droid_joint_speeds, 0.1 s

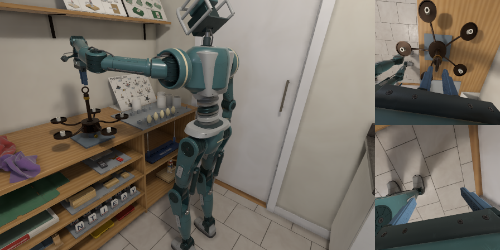R joints 1 26 -84 34 -155 9 60, 83 -329 482, 0 0 -100, 0 -100 0, 110. L joints 96 51 -84 64 -91 102 -81, 549 409 1153, 0 -1 -100, 100 -8 0, 23. Torso joints 501. Base. Camera -626 871 1421, 60 -69 -41, -74 -67 5

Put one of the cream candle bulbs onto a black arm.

[0.01, 0.00, -0.02, -0.01, 0.02, -0.01, 0.00, 0.00, -0.02, -0.01, 0.05, 0.36, 0.08, 0.04, 0.70, 0.58, 0.000, 0.000, 0.000, 0.00]
